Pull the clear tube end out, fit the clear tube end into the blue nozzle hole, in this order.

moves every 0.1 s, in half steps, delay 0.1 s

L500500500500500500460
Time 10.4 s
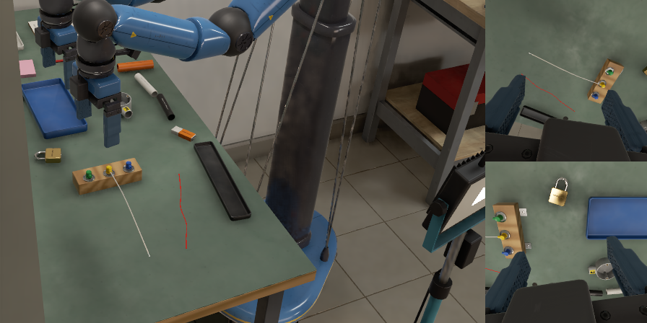C538 R422732612500600500438500578094e469699672 L454716543500600500438500578094e514683590

L500502503500498500460
L500506507498492501460
L502514516497484502500
R501498502 L502524526496476505500
L503530533495470506460
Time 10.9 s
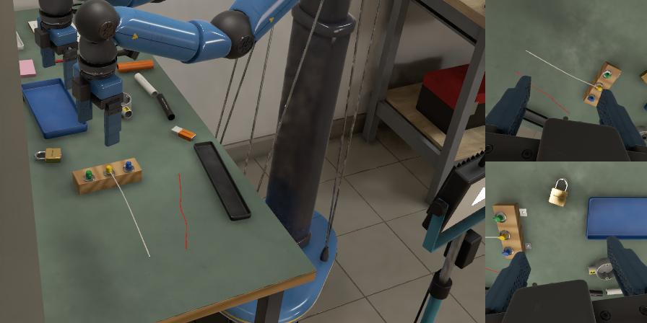C538 R422732612500600500438500578094e469699672 L454719545499600498431500573074e515685591

L504534535494466505463
L502538536494464505500
L502538536493464508500
L502538536493464508500
L504538535495462506500
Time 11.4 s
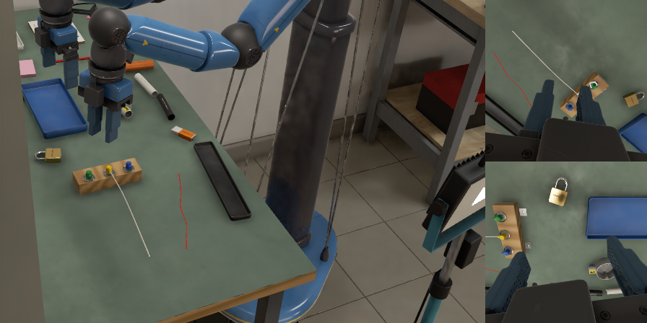C538 R422732612500600500438500578094e469699672 L455729555494599491411499546030e520697601

L504538535495464506500
L504538535495464506500
L504538535495464506500
L504538535492464506500
L503540533492464506500
